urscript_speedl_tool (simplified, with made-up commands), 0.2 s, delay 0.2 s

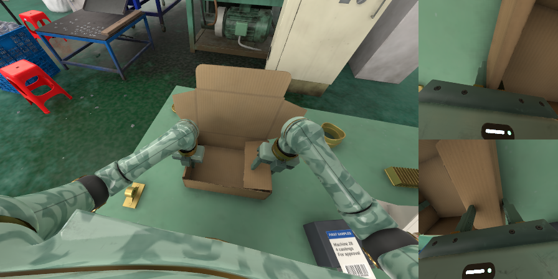R 190 518 244, -18 98 3, 97 18 -17, 59. L -74 586 294, 0 100 1, 99 0 -16, 9. Base. Head 11 54. Camera 608, 0 81 58, 100 0 0

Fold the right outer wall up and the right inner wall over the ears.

right: speedl(in_tool([-0.001, 0.020, 0.117, -0.17, 0.02, -0.04]), a=5)
right: rq_move(148)
left: speedl(in_tool([0.000, 0.000, 0.000, 0.00, 0.00, 0.00]), a=5)
left: rq_move(255)
set_base([0.000, 0.000, 0.00])
set_head([0.00, 0.00])
